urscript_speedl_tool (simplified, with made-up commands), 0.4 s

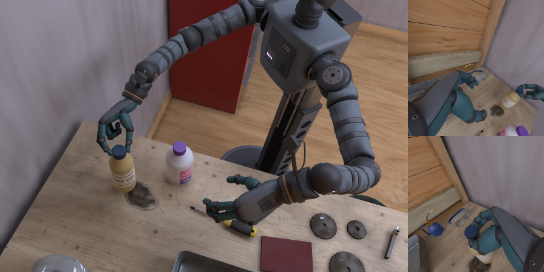R -178 815 492, 18 59 -79, -98 0 -22, 26, tips 14 25 124, 24 67 126, 7 64 125, -10 41 57, -22 40 52. L 82 713 328, -61 64 47, 63 3 78, 64, tips 15 -8 124, 24 -86 125, 6 -86 125, -10 -40 66, -22 -39 59. Camera 1932, 5 83 55, 100 -6 0

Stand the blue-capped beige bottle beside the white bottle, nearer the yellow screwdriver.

right: speedl(in_tool([0.025, -0.023, 0.017, 0.02, 0.00, -0.01]), a=5)
right: rq_move(225)
right: set_thumb([0.003, 0.000, 0.002])
right: set_index([0.000, 0.000, 0.000])
right: set_middle([0.000, 0.000, 0.000])
right: set_ring([-0.002, 0.002, -0.002])
right: set_little([-0.001, 0.003, -0.002])
left: speedl(in_tool([0.001, 0.000, 0.001, 0.00, 0.00, 0.00]), a=5)
left: rq_move(86)
left: set_thumb([0.000, 0.000, 0.000])
left: set_index([0.000, 0.000, 0.000])
left: set_middle([0.000, 0.000, 0.000])
left: set_ring([0.000, 0.000, 0.000])
left: set_little([0.000, 0.000, 0.000])
